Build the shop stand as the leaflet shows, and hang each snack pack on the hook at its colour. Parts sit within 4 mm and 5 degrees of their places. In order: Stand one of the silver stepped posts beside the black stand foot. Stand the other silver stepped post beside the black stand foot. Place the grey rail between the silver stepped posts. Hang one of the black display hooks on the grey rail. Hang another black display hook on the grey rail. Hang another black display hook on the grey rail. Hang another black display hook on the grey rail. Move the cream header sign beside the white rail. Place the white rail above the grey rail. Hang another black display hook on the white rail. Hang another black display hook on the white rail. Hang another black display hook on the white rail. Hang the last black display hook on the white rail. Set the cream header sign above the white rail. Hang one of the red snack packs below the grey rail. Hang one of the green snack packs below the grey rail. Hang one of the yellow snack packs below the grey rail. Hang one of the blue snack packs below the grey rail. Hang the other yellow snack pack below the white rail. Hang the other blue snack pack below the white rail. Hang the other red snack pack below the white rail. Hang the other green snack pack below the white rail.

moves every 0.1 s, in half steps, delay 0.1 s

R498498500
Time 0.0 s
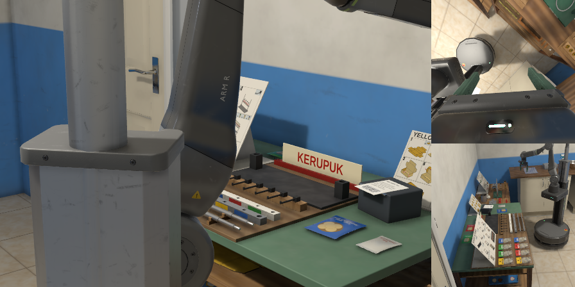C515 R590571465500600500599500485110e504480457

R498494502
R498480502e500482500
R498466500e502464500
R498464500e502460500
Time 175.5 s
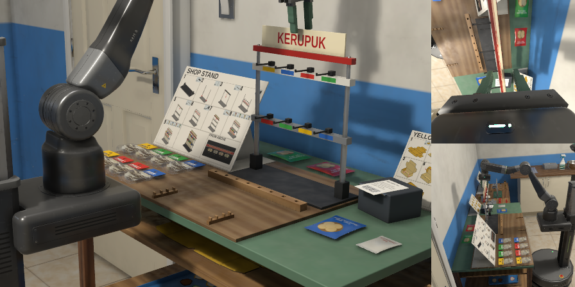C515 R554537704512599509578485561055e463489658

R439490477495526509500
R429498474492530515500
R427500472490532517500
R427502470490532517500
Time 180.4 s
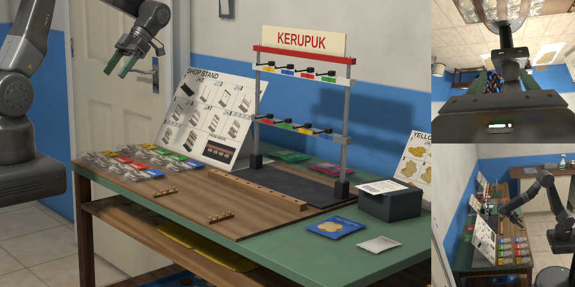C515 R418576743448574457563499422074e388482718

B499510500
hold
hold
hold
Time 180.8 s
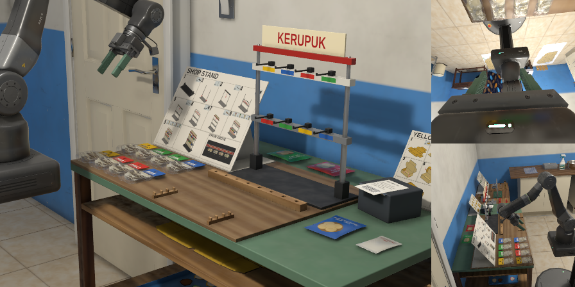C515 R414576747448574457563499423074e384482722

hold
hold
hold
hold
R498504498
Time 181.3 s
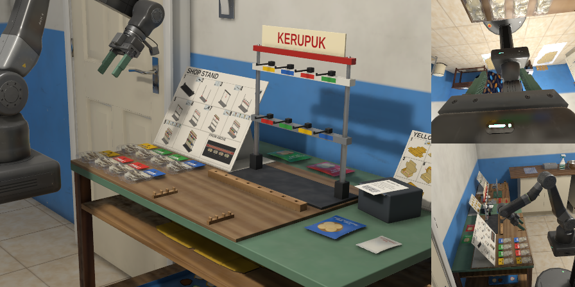C515 R414576747448574457563499423074e384482722

R498514498e500516500
R498528498e498530498
R498538498e500540500
R498548498e502542502
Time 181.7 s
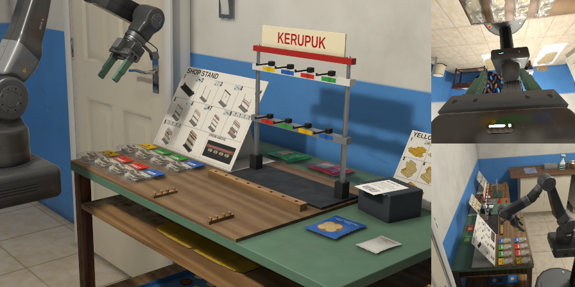C515 R414582747448574457563499423074e384488722

R498548498e504544503
R498544498e502542502
R498540498e500540500
R498540498e500540500
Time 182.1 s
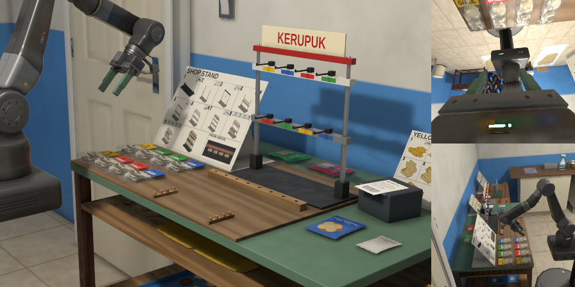C515 R414591747448574457563499423074e384495723

R498538498e500540500
R498538498e500540500
R500536498e500540500
R500536500e500540500
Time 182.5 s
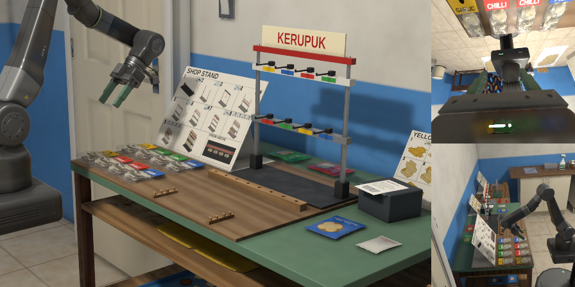C515 R414601747448574457563499423074e384506723

R498538500e500540500
R498538498e498540500
R498534498e498538498
R498524498e495534495
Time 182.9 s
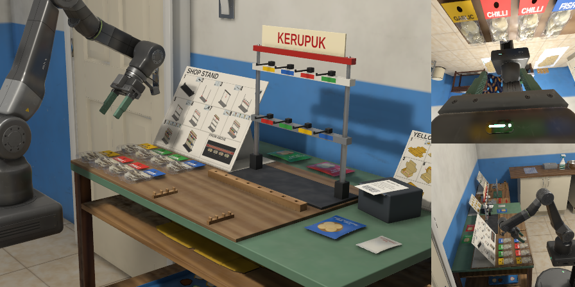C515 R414609747448574457563499423074e384513723

R498510498e497520495
hold
hold
hold
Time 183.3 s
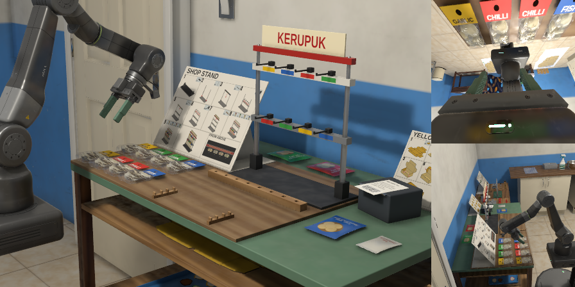C515 R414611747448574457563499423074e384518722

hold
R498510498
R498524500
R498542500
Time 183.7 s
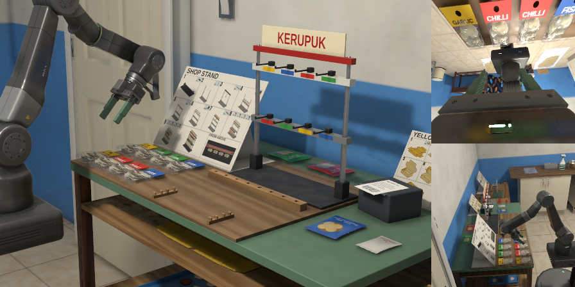C515 R414613747448574457563499422074e384518723

R498560500
R498570502
R498574502
R496564499
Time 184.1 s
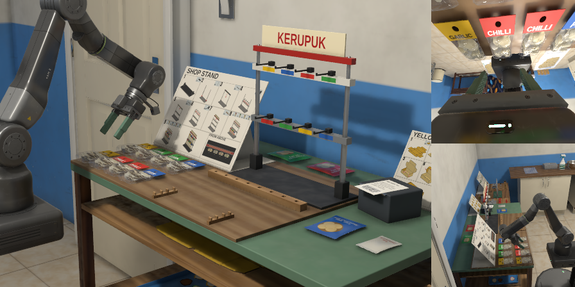C515 R414626747448574457563499423074e388522727

R498548500
R498530498
R498516498
hold
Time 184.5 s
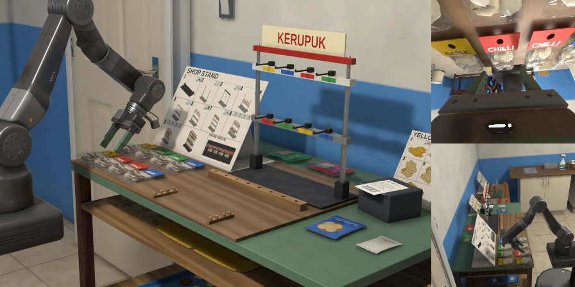C515 R413636747448574457563499423074e392526733

R500500500
hold
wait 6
R498504498
R500512498
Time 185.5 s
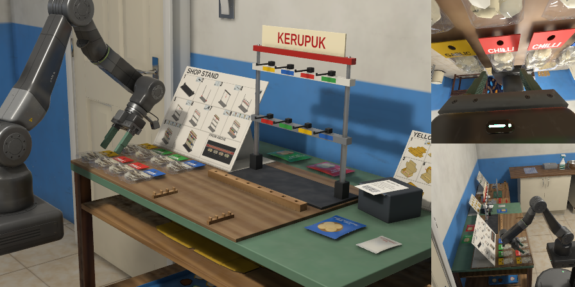C515 R413636747448574457563499423074e392526733

R500522498
R500532498
R498534498
R500530498
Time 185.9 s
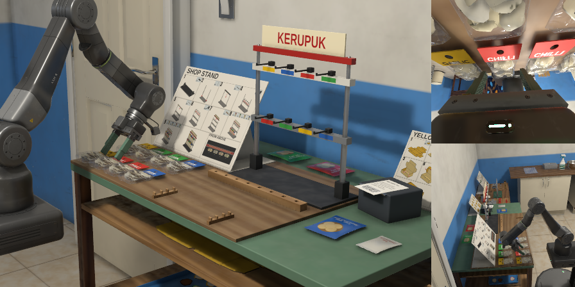C515 R414642747448574457563499422074e394529735

R498522498
R498512498
hold
hold
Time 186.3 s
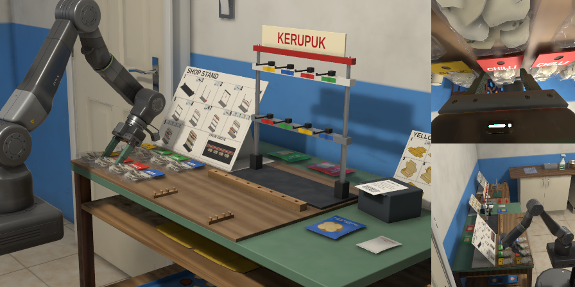C515 R414646747448574457563499423074e396531737

R500500498500500498486
hold
hold
R498498500
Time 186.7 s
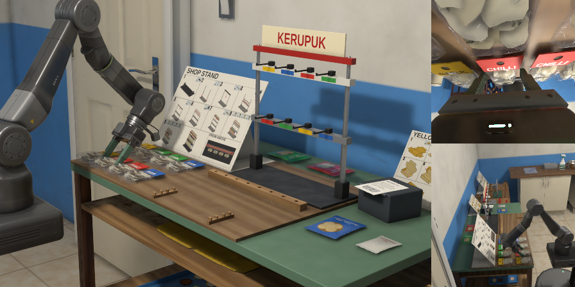C515 R414646747449575457563499423073e396531737

hold
hold
R500500498502500500495
hold
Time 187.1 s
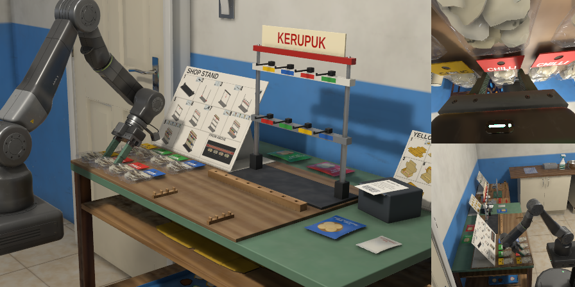C515 R414646747449575458563499423063e396531737

R498498498500500500500
hold
hold
R500492500
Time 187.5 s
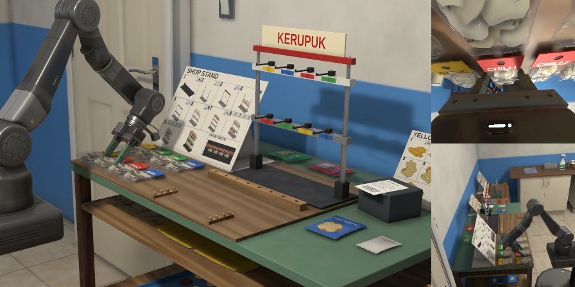C515 R414646747449575458563499423063e395531737

R500482498
R505468493502500498500
R512456486505500495500
R524452473510500487500
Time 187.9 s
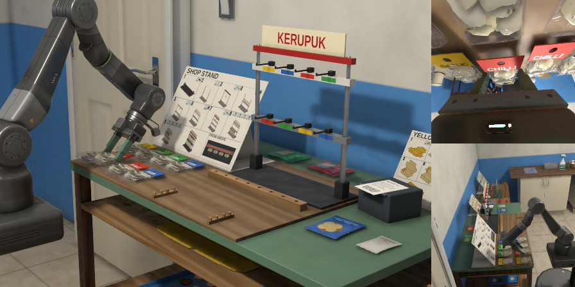C515 R415640746450576459563499423063e393527733

R537452463515500482500
R549452454519500476500
R556454449522500473500
R558452447522500473500
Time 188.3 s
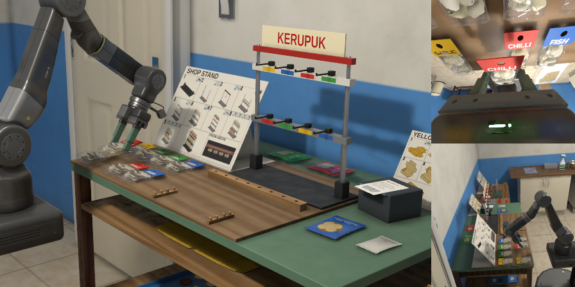C515 R424631738462587469563500422063e389519721

R556452447520498472500
R556452447520498472500
R556452447522500473500
R558452447522500473500
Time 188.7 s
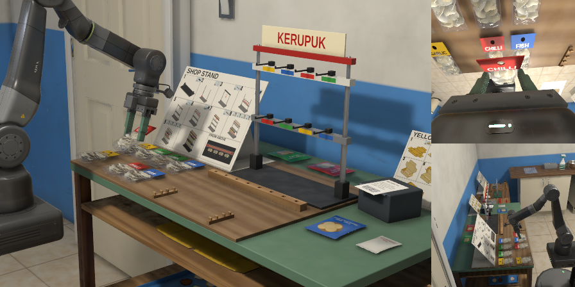C515 R437620727481597484563500423063e380511705

R559454452520500470500
R564462458520500470500
R573474466522500473500
R584488475522500473500
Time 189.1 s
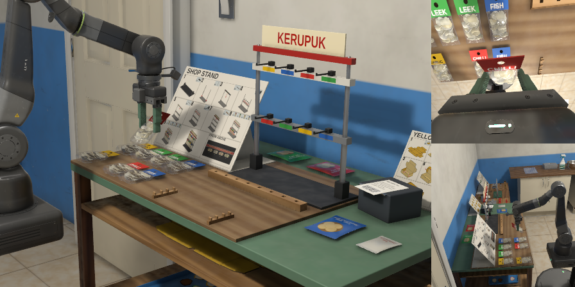C515 R453611716504600503563500423063e373507693

R593502485522500471500
R596508491522500471500
R598508491522500471500
R598510491524500471500
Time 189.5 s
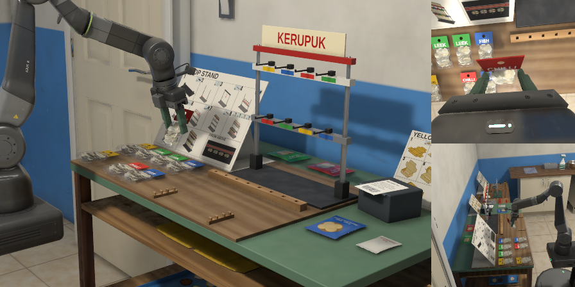C515 R474612713525595520563500423063e380509692

R598510491524500471500
R598508491524500471500
R598508493524500471500
R598508491522502471500
